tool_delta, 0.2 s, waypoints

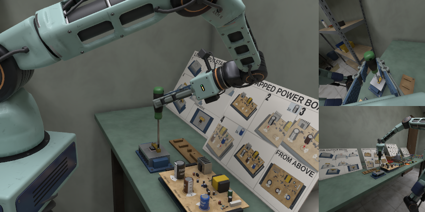R 15 304 905, -80 45 38, 43 0 90, 32. Base. Camera 522, 0 34 94, 100 -1 0

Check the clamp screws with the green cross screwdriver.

R498499501492500504468 B500500500
